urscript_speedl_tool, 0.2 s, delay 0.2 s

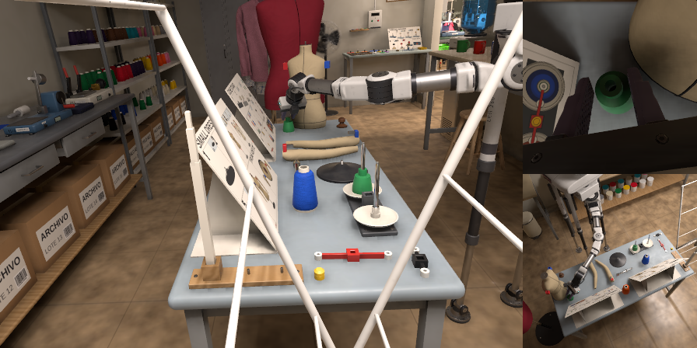R 86 399 1610, -18 73 66, 97 0 26, 36. Base. Camera 467, -3 38 92, 100 8 0

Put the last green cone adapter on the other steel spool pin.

speedl(in_tool([-0.001, 0.000, 0.002, 0.00, 0.00, 0.00]), a=5)
rq_move(172)
set_base([0.000, 0.000, 0.00])
